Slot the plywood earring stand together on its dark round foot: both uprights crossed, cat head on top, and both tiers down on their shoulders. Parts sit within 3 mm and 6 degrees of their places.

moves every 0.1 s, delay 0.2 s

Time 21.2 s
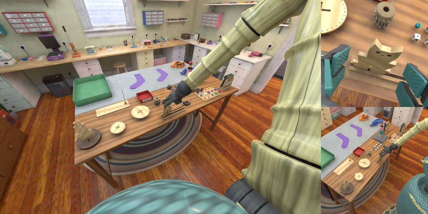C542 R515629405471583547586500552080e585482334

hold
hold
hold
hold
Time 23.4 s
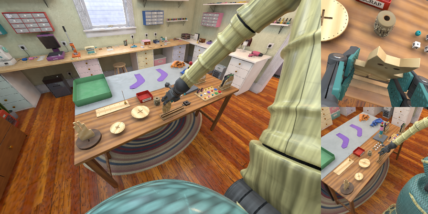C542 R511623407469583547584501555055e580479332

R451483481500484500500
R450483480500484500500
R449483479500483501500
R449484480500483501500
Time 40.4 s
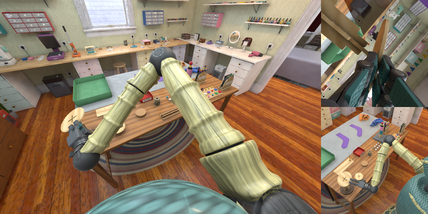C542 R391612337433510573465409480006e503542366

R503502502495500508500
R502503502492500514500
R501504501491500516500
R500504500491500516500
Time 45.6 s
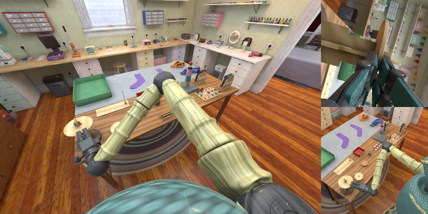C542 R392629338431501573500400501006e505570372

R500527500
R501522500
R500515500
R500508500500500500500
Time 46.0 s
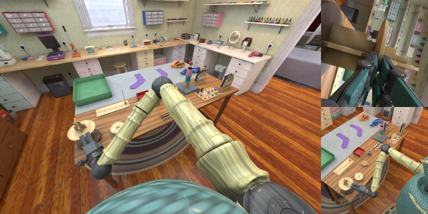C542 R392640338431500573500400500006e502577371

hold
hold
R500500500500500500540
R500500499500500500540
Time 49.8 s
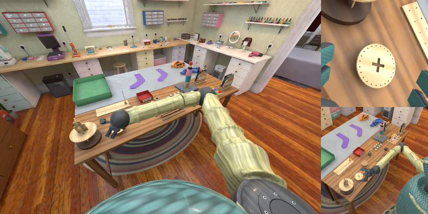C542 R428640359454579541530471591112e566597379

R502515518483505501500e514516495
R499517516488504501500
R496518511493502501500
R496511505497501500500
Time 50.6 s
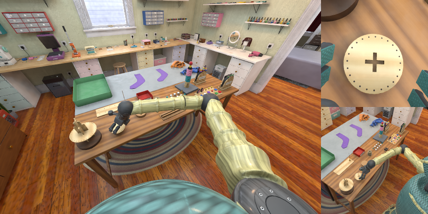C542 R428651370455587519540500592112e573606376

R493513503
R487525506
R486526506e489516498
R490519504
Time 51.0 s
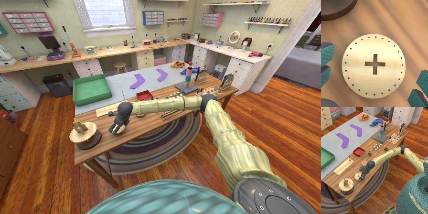C542 R425655370455587519540500592112e571607376

R495510501
hold
R500500500
hold
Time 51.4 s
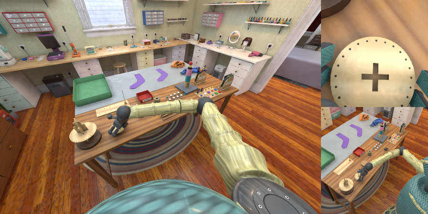C542 R422662372455587519540500592112e568611376

R500500500500500501478
hold
R500500500500500500500
hold
R499497500
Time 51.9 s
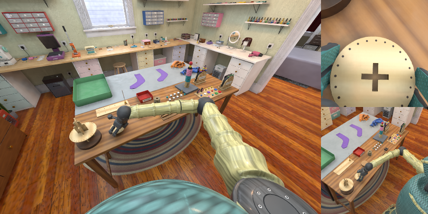C542 R422662372454587519540501592102e568612375

R498484499
R496469497500498499500
R490458492501494496500e483474508
R483453488501491493500e471470509
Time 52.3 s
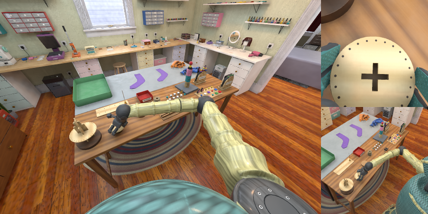C542 R421657372454587519539501592102e568610376

R479452485501489492500
R478452485501488492500
R478452484501488493500e465463505
R478452484501488493500e463466502
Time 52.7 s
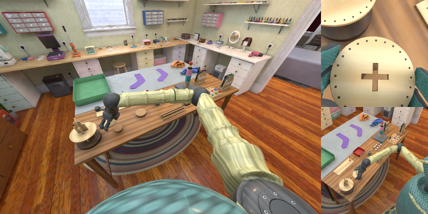C542 R414637366460591514526496597102e557597379

R478453485501488493500e464466500
R478452485501489493500
R478453484502488492500e461465495
R477456485502488492500e460468493
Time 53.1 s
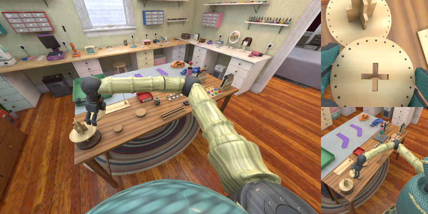C542 R405616360468594509507493600102e542580381

R469472486502487492500e454476490
R462491488502485491500e448485487
R459515491501486491500
R462528495501489493500
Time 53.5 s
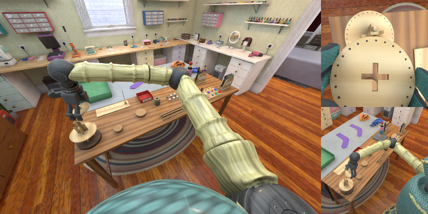C542 R392601353479597506485491598102e523567378

R474532498502493496500
R487527499501496499500
R497516499
R500505500
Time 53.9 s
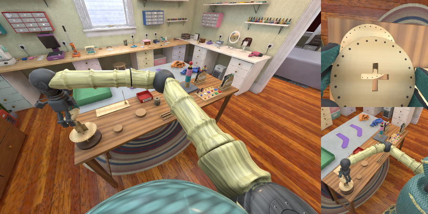C542 R379612351488599505470491595102e504568372

hold
hold
R500500500
R501502500
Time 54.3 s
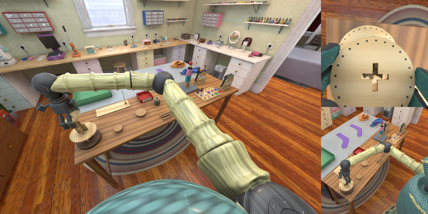C542 R378614351487599505469492595102e503570372

R501504500500500501500
R500504500
R501503500
R502502500
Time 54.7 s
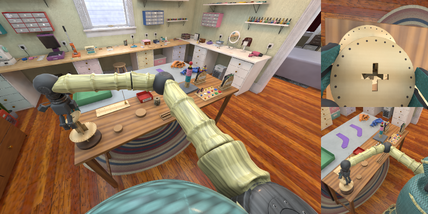C542 R378616351486599505469491595102e504570372

R503501501
R502501501497500506500
R500501500493500512500
R501501501490500515500
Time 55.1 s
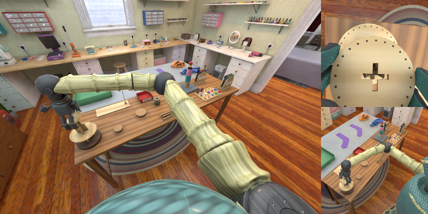C542 R379616351485599504469491595102e505571372

R500501500490500516500e528536508
R498502499491500517500
R498504499491500516500
R499504499494499510500
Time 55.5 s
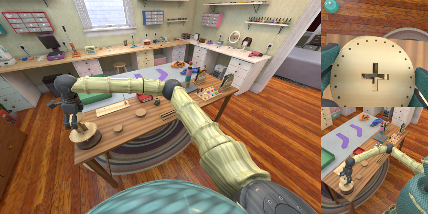C542 R379617351463593491471497596102e516583376

R500505500
R499506499500500501500
R499505499
R500505500
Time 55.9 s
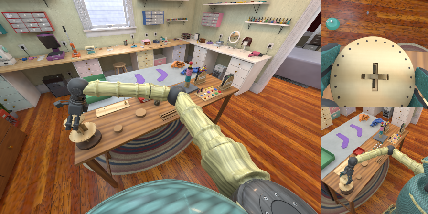C542 R379619351453587485470501596102e523593377

R500506500
R500506499
R500505500
R500505500
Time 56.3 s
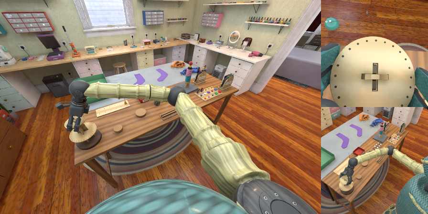C542 R378622351452587485471500596102e523594377

R500506500
R500506499
R500505499
R500505500
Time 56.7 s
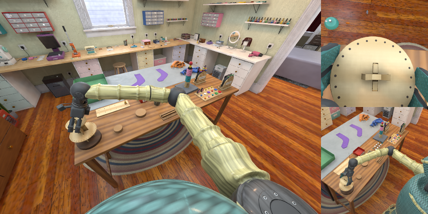C542 R378624351452587485471500596102e523595377

R500505500
R500505500
R500505500
R500505500
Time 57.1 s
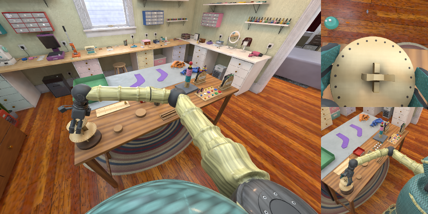C542 R379627351452587485471500596102e524597377

R500505500
R500505500
R500504499
hold
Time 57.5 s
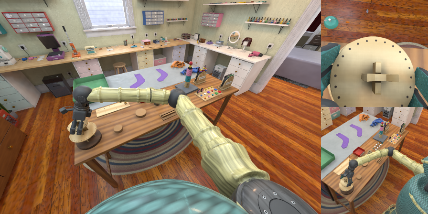C542 R378629351452587485471500596102e524598376

hold
R500500500
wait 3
R500500500500500500510
hold
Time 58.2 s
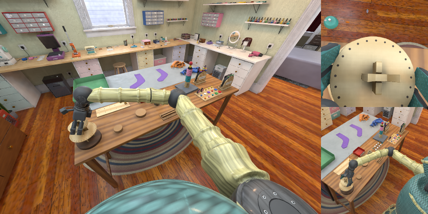C542 R379629351452587485471500596102e524598376

hold
hold
hold
R503494500
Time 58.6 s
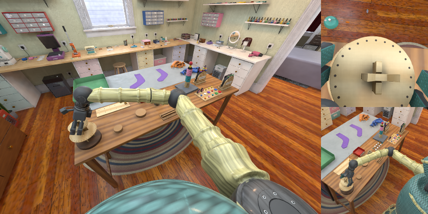C542 R379629351452587485471500596112e524598376

R509484502
R515473505
R519466506
R520463506e517482505
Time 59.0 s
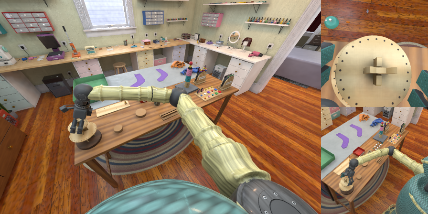C542 R381625352452587485471500596112e526596377

R520463506e515484504
R517468505e513487503
R513476504
R507486503
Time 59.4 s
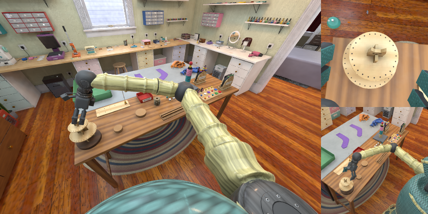C542 R390609355452586485471500596112e533588379

hold
R500500500
R500500499
hold
hold
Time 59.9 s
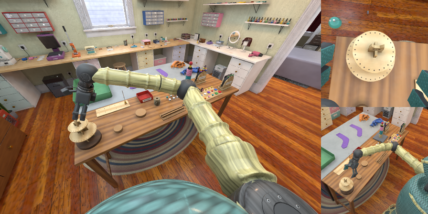C542 R393604356452586485471500596112e536585380

hold
hold
hold
hold
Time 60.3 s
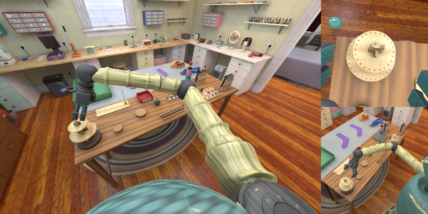C542 R393604355452586485471500596112e536585380

hold
hold
hold
hold
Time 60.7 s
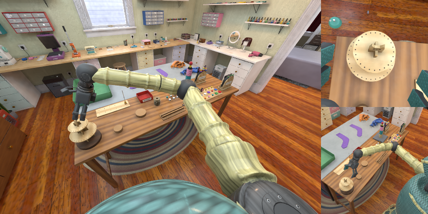C542 R393604355452586485471500596112e536585380

done
